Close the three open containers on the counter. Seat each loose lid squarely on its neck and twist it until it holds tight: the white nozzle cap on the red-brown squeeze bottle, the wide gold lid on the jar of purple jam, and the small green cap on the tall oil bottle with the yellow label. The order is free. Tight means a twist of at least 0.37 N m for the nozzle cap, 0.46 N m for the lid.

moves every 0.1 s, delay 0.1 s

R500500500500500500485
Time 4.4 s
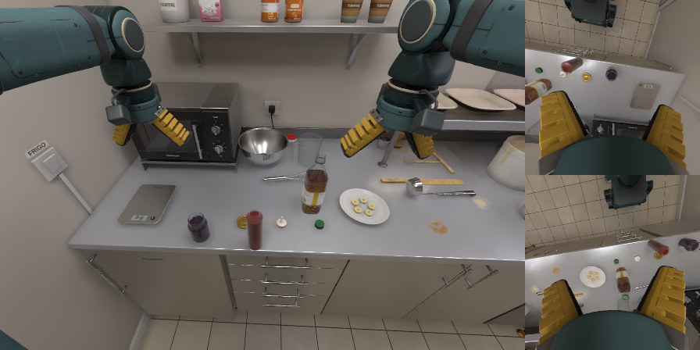C541 R553556328500600500400500505087e574517246 L442562346500600500400500505087e428518263

R493500505500495500500 L499506501501496498500
R482500513500486500500 L497516502504490494500
R468500524500476500500 L495529503506482490500
R456500533500468500500 L493539504507475486500
R449501537500462500500 L493544505507472483500
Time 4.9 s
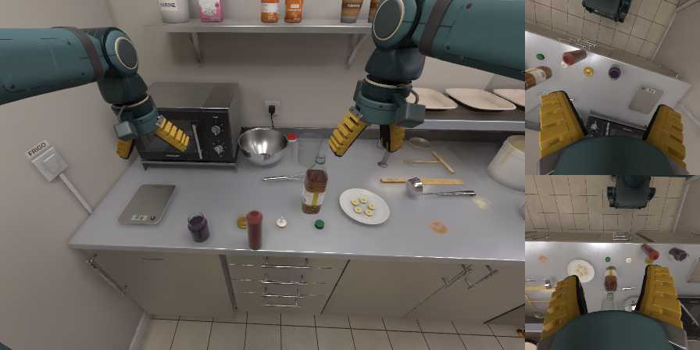C541 R545556334500600500402500481073e572517253 L441571347509599507401510487087e427518261

R448503538500460500500 L492546505506471480500
R451509536501459500500 L492545505504472479500
R453519535501457500500 L492545504503472479500
R458532531500455500500 L493545504501473478500
R465544526500456501500 L493545505500474476500
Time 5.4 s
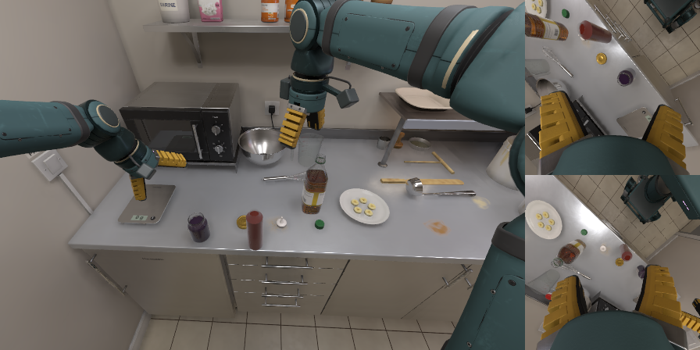C541 R519562353500600500440500420073e560522277 L438594350535590525429543444087e423519259

R473553521500458501500 L493545505499475475500
R478558517501460501500 L493546504497476475500
R480559515501461500500 L492546504496477474500
R480559515501461500500 L492546505495478472500
R479560515500460500500 L492546506494479471500
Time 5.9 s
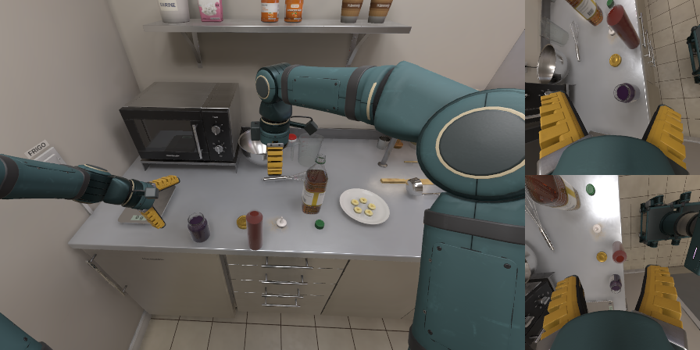C541 R506589363500600500509500400073e555531293 L434618352557571541482560422087e418524269

R479558515500461501500 L493545506493481471500
R480559515500460501500 L493545505492483470500
R480558516501461500500 L493545505491485470500
R480558515501461500500 L493545505490487469500
R479559515500461500500 L493545505489488469500
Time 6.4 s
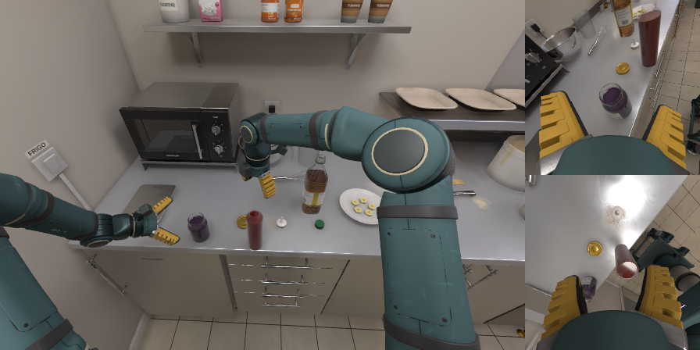C541 R496619371500600500570500429073e550545309 L430641355573544553535542416087e405542289

R479559515500461500500 L493542504489490470500
R479558515500461501500 L494537504491493474500
R481555514501463501500 L495530502493495479500
R484548513501467500500 L496521502494497485500
R488537510501475500500 L498512501496498491500
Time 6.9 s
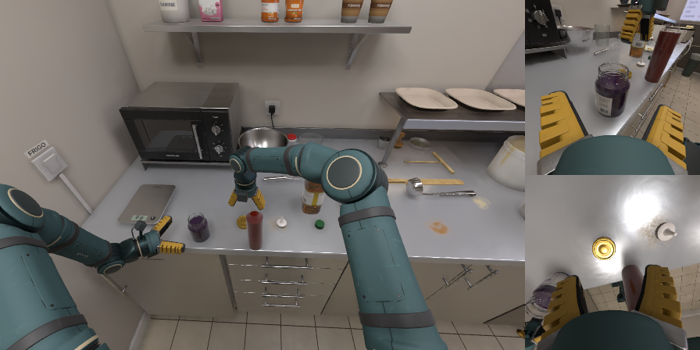C541 R485648378500600499599500489073e542567322 L427660356579518558558506419087e394569301

R491527507500482500500 L500506500498499495500
R494516504500489501500 L500502500
R497507502501494500500
R499502501
hold
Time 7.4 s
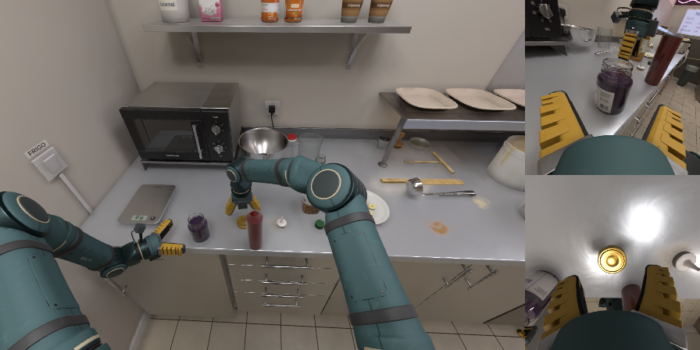C541 R482659381500600500599500513073e537578325 L427662357580514559559500419087e392575302

hold
R500502500
R500513500
R500525500
R500533500
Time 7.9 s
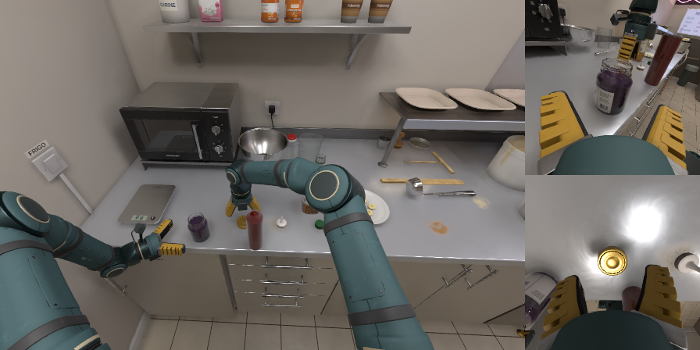C541 R482662381500600500599500513073e537579326 L427662357580514559559500419087e392575302

R500531501
R500526500
R500517500
R500509500
R500504500
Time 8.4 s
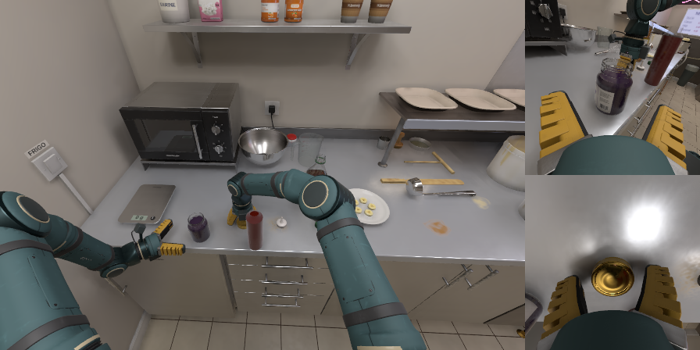C541 R482675381500600500599500513073e535588327 L427662357580514559559500419087e392575302

R500501500
hold
hold
hold
R500500500500500500463
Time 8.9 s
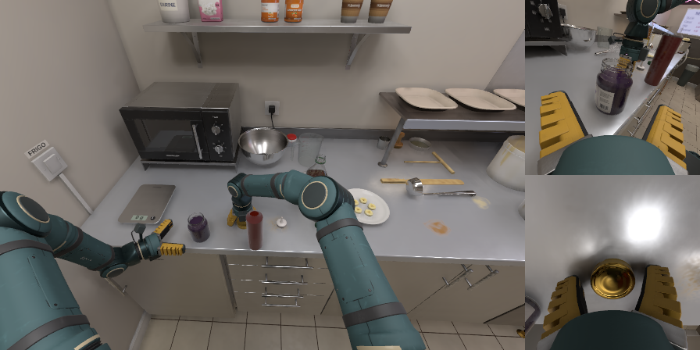C541 R481676381500600500599500513073e534588327 L427662357580514559559500419087e392575302

hold
hold
hold
hold
hold
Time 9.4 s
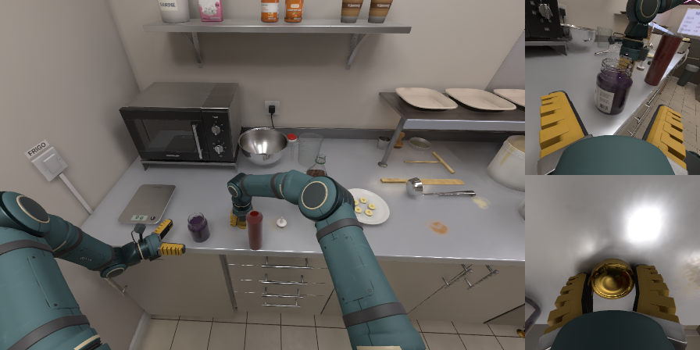C541 R481675381500600500599500513055e534588327 L427662357580514559559500419087e392575302

R500493500 L504501503
R500482500e506491499 L510502507
R494469497 L519504513
R483461491499501501500 L526505519
R471459485499502500500 L527506520
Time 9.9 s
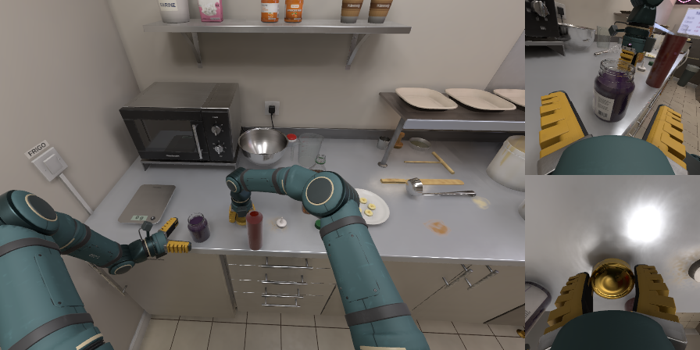C541 R480667380500600500599500513055e536585327 L432663360580514559559500419087e393576304

R464461482500503500500 L525505518
R462464480500503500500 L519504514
R462465480500503500500 L514502510
R461465480500503500500 L508501506500500500463
R459465479500503500500 L503501503
